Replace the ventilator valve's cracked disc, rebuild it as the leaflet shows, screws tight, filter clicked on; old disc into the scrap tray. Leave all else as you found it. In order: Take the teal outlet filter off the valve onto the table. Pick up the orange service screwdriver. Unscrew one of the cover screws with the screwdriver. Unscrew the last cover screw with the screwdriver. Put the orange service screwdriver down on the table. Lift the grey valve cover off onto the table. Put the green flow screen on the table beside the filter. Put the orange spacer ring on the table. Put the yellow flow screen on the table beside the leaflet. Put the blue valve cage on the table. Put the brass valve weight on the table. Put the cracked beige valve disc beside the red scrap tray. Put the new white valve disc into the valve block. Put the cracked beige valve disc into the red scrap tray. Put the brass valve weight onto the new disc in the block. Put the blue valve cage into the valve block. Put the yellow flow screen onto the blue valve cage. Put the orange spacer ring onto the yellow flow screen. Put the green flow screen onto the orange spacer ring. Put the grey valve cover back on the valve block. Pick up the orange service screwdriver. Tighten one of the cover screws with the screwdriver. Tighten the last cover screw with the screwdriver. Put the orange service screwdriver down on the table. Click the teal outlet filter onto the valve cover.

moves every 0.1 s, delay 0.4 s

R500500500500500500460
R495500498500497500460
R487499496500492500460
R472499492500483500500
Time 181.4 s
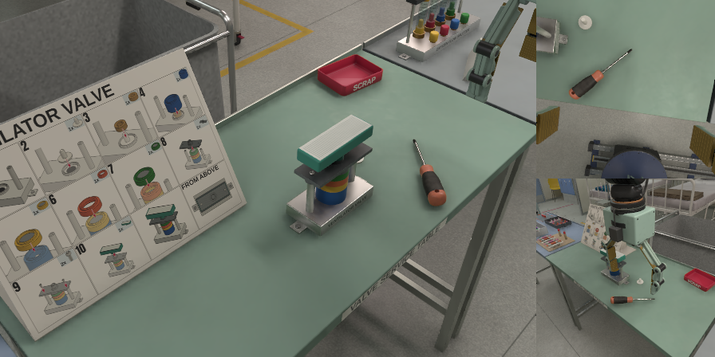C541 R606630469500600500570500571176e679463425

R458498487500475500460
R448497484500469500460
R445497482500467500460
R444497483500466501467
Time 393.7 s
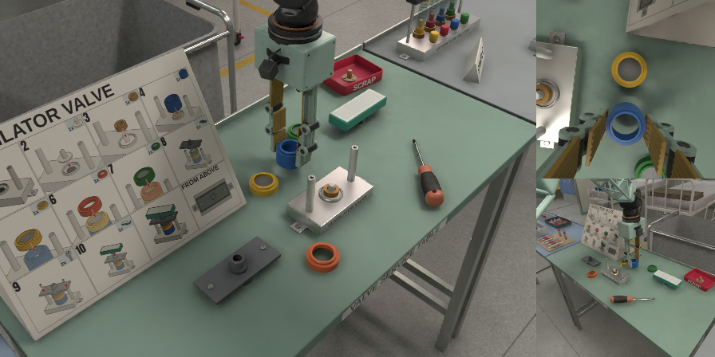C541 R516666469499600500430499571055e616529432

R524494464
R520500470
R512505481
R507506490
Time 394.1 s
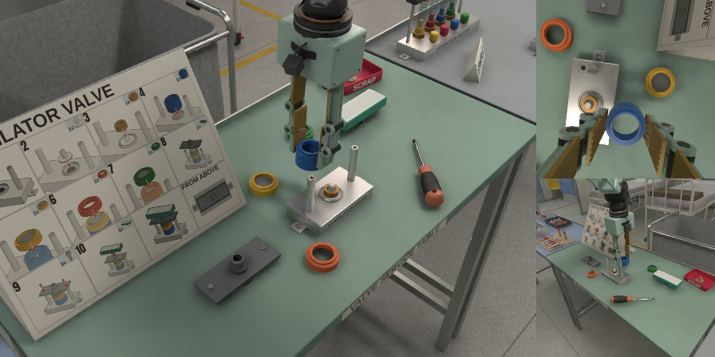C541 R526658454498600501430498571055e623512422

hold
R500502499
hold
R500501500
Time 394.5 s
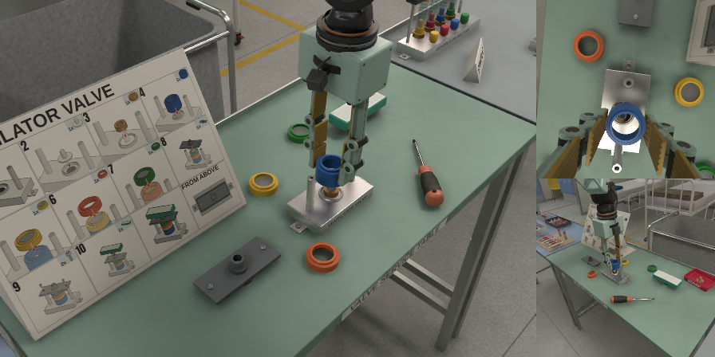C541 R532659445500600501430499571055e626507417

hold
hold
R500504500
R500508500
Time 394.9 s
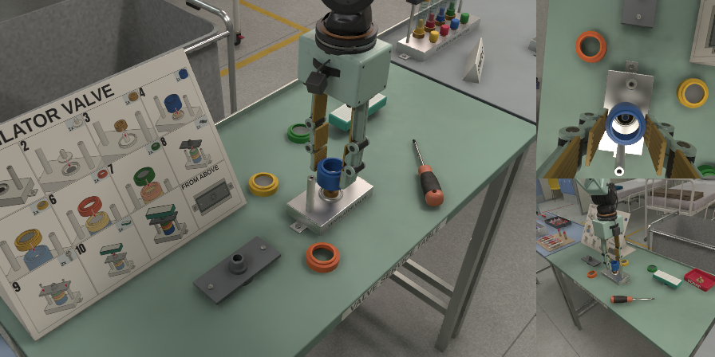C541 R532659445500600500430500571055e625507418

R499512500
R500512499
R500512500
R500512500
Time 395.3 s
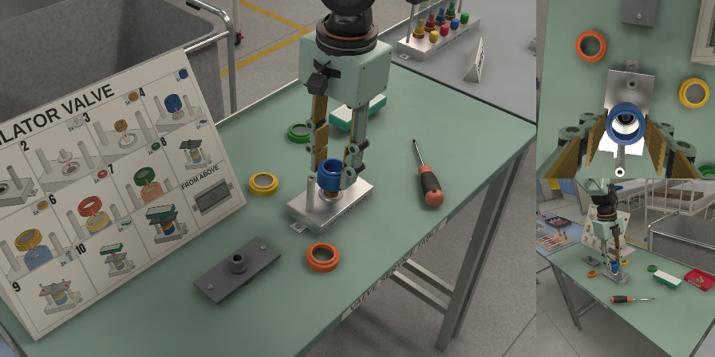C541 R532661445500600500430500571055e625508418

R500510500
R500508500
R500504500
hold
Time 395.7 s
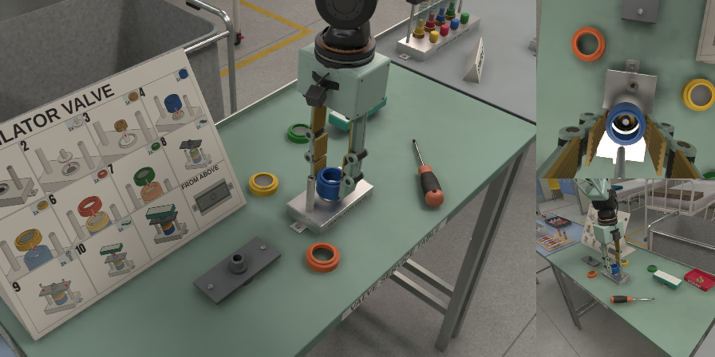C541 R532666445500600500430500571055e623511418

hold
R500501500500500500519
hold
hold
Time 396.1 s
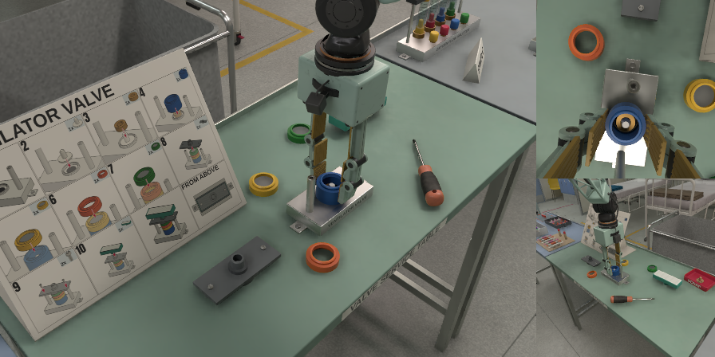C541 R532668445500600500430500571055e622512419

hold
hold
hold
hold
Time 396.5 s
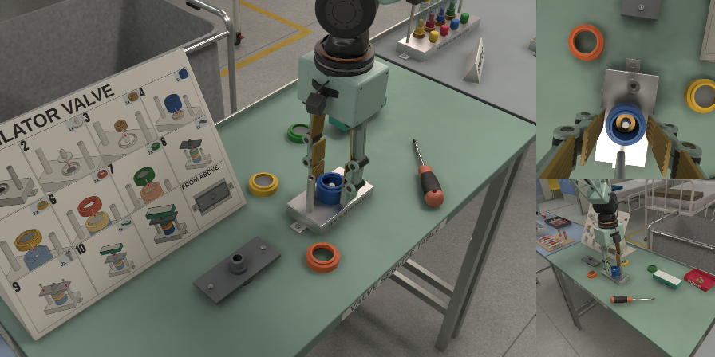C541 R532668445500600500430500571074e622512419

hold
R500492500
R498482500
R493468503
R485460506
R474461511
R465467514
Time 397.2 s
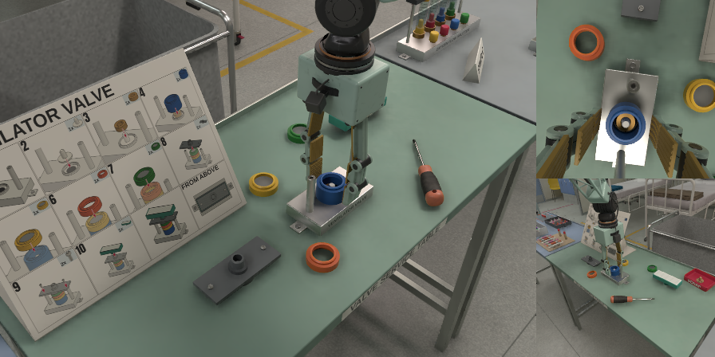C541 R532665445500600500430500571074e623510418

R462484516
R465500515
R467521514
R468536513
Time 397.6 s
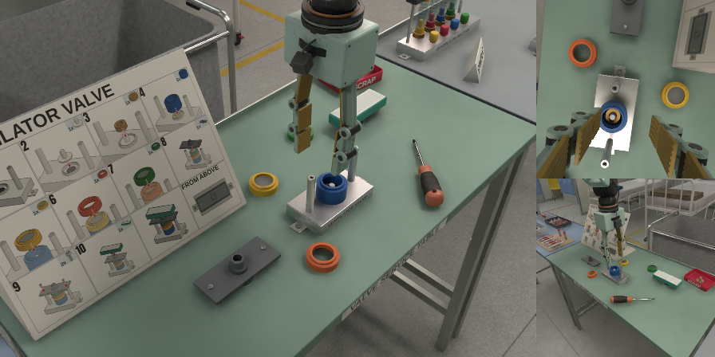C541 R522649449500600500430500571074e623511419

R472543511
R478541509
R485530507
R491520505
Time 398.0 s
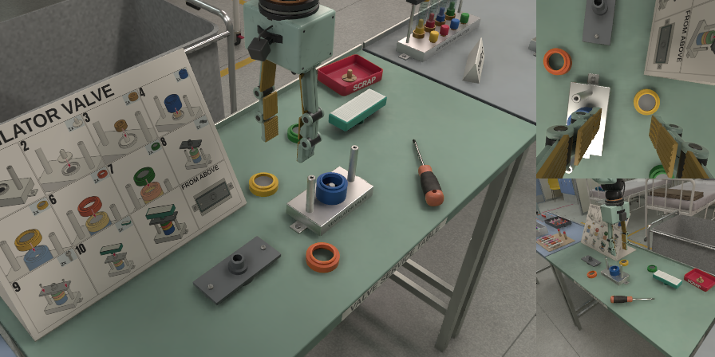C541 R509654454501600499430501571074e613528423

R496509502
hold
hold
hold
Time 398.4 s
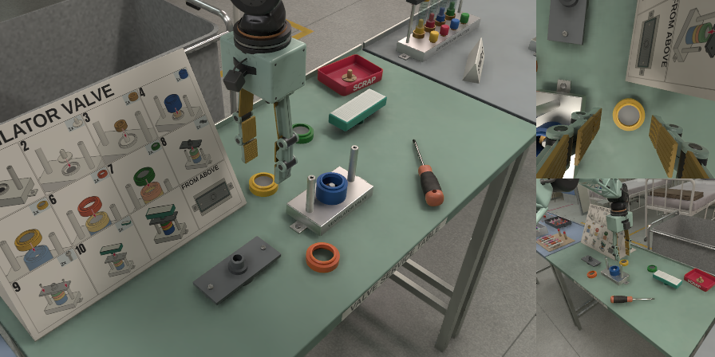C541 R502667457502600500430501571074e607543425

hold
R500505500
R500510501
R500516501
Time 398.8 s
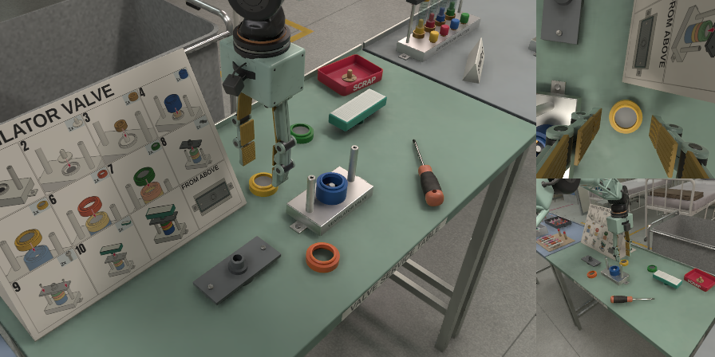C541 R501667457500600500430500571074e607542425

R500519501
R500516500
R500512500
hold
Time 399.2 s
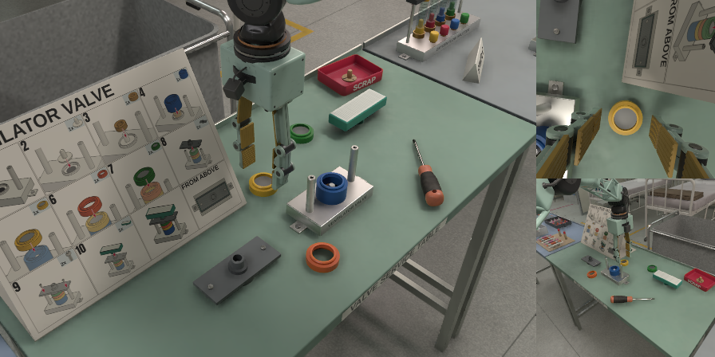C541 R501671457500600500430500571074e607544425

hold
hold
R500500500500500500460
R500500500500500500460
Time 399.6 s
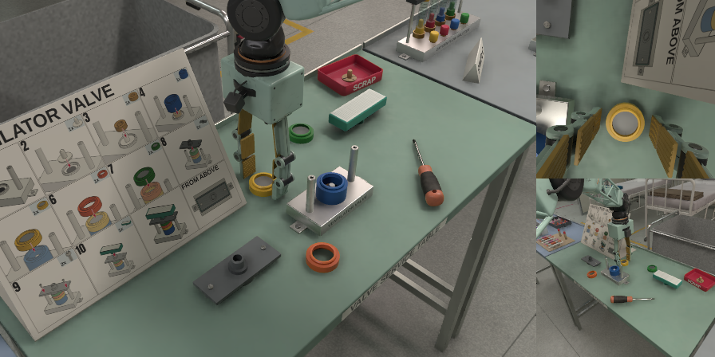C541 R501676457500600500430500571074e606547425

R500500500500500500460
R500499500500500500460
R500500500500500500460
R500500500500500500490
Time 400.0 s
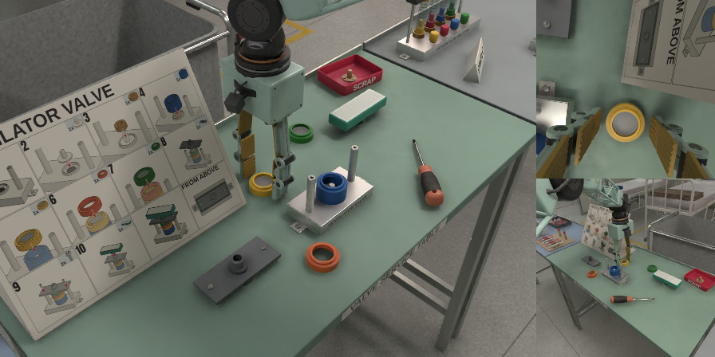C541 R501676457500600500430500571067e606547425

R500500500500500500490
R500500500500500500490
hold
hold
hold
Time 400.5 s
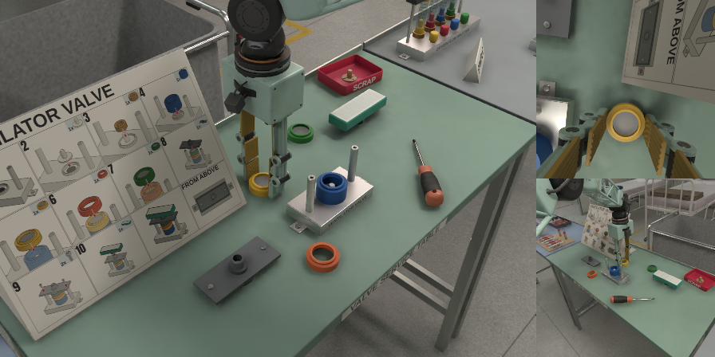C541 R501676457500600500430500571055e606547425

hold
R500492500
R502483499
R510468496500499500500
R518460493
R526456490500498500500
R530461488500497499500
R538477484499497498500
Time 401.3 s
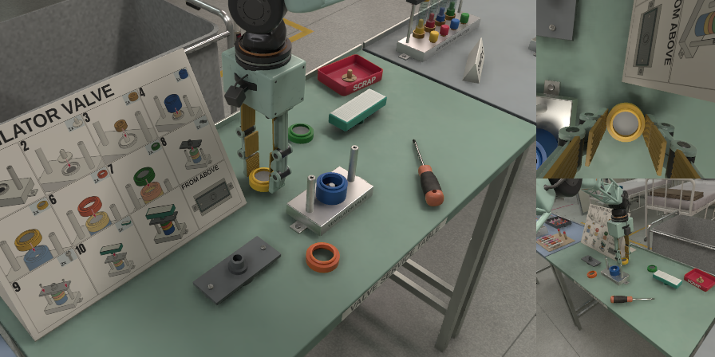C541 R503669457500600500429500571055e608541424

R544491482499497497500
R545503482499496498500
R539507484499496498500
R526509489
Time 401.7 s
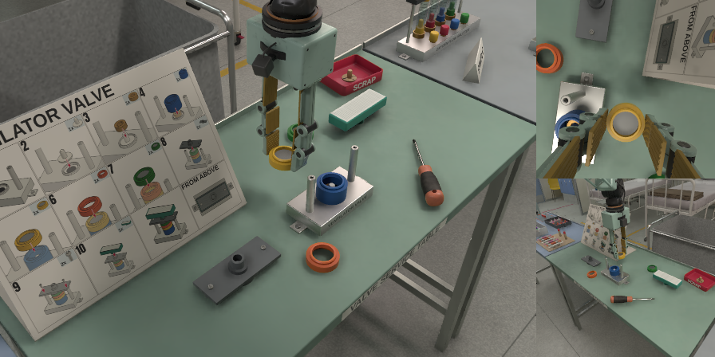C541 R515654452498600501427498568055e619518421

R514510494
R505506498
R501503499
R500500500
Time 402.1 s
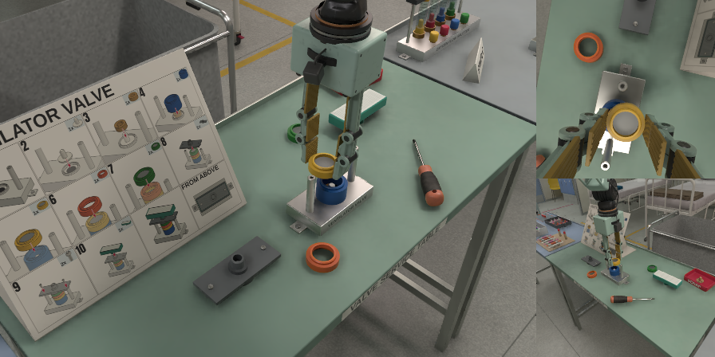C541 R531656446498600500424498565055e626506418

hold
hold
hold
R500504499
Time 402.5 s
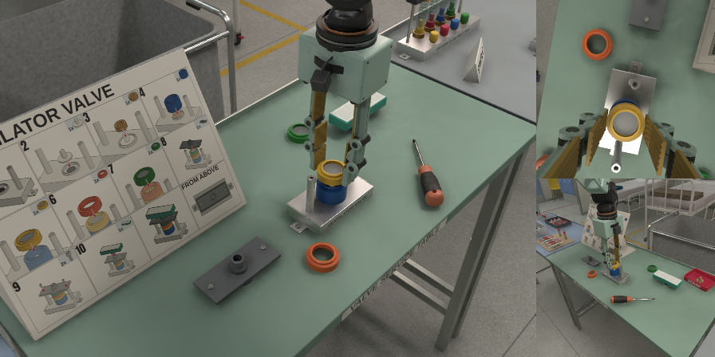C541 R532658445500600500424500565055e626507418

R500509499
R500512500
R500510500
hold
hold
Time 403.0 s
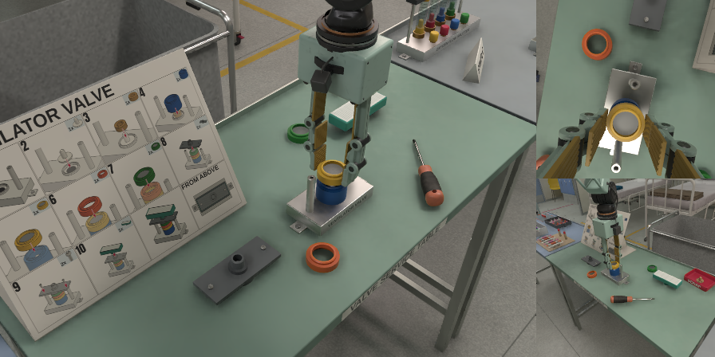C541 R532659445500600500424500565055e625507418

R500501500
hold
R500501500500500500519
hold
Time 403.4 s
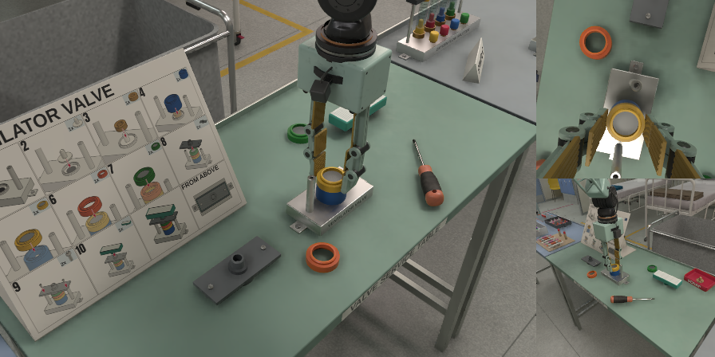C541 R532662445500600500424500565055e624509418

hold
hold
hold
hold
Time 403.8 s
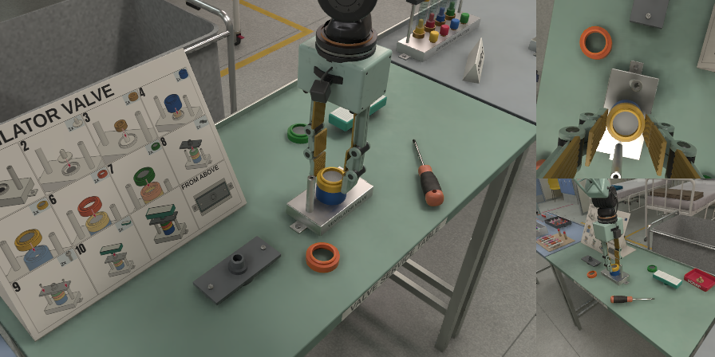C541 R532662445500600500424500565060e624509418

R500493500
R499484499
R498471494500499500500
R497466485
R495469470500498500500
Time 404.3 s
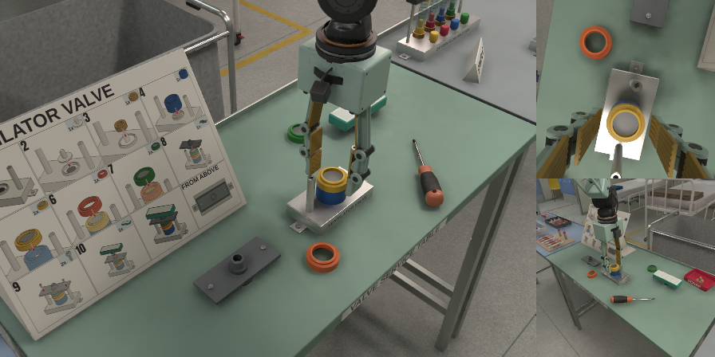C541 R532662445500600500424500565074e625508418

R493479458500497500500
R491494451500496499500
R491507450500496499500
R492525457500497499500
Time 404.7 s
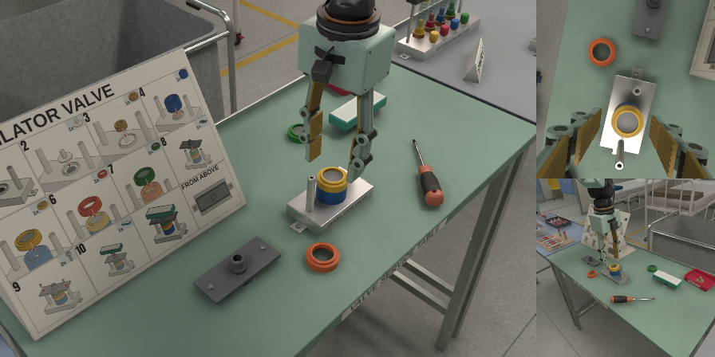C541 R531649439499600500423500564074e628502413

R495536467500497500500
R496540478
R497536484
R498526490
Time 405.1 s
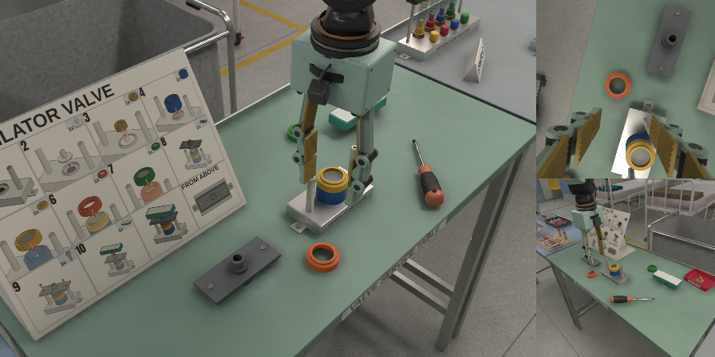C541 R528651419500600501420500560074e625502402

R499516495
R500506498499499501500
R500502499
hold
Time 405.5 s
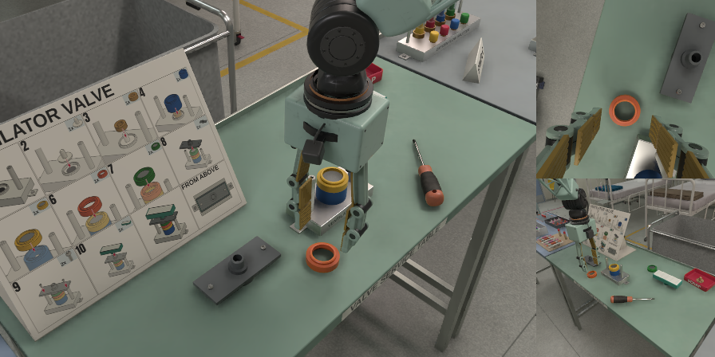C541 R527666412501600501419500558074e619510398

hold
hold
R500504500
R499509501
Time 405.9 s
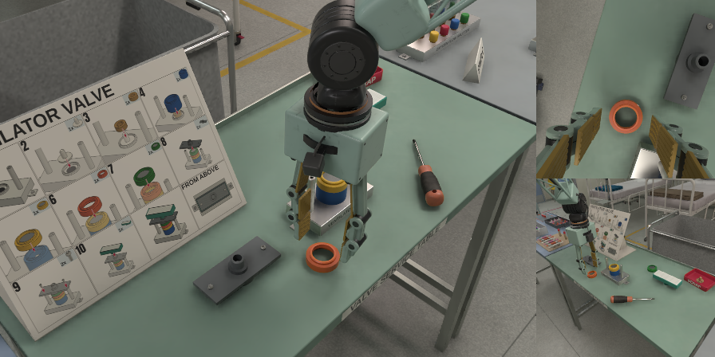C541 R526667411500600500418500558074e619510398

R499516501
R500518500
R500516499
R500511500
hold
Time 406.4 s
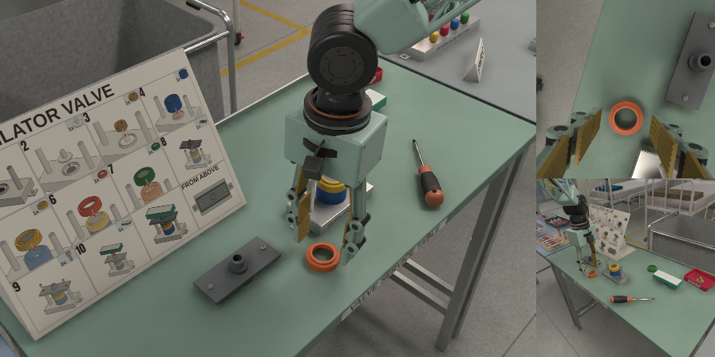C541 R526671411500600500418500558074e618512399

hold
hold
R500500500500500500460
R500500500500500500460
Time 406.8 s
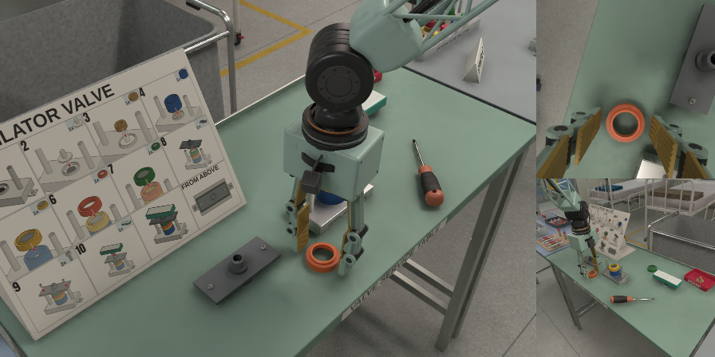C541 R526676411500600500418500558074e616515399

R500500500500500500460
R500500500500500500460
R500500500500500500460
R500500500500500500490
